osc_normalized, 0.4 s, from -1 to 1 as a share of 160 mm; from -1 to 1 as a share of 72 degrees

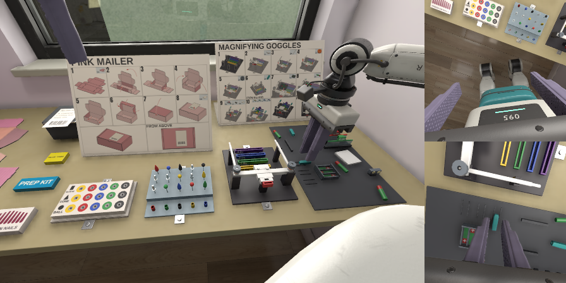R 314 -486 45, -1 1 -100, 91 -42 -1, 22. L 304 27 386, 0 0 -100, 0 -100 0, 128. Base. Head -33 40. Camera 141 -47 413, 64 -42 -64, -55 -84 0

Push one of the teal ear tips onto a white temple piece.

[0.000, -0.002, -0.048, 0.000, 0.000, 0.000, 0.66, 0.000, 0.000, 0.000, 0.000, 0.000, 0.000, -1.00, 0.000, 0.000, 0.000, 0.000, 0.000]
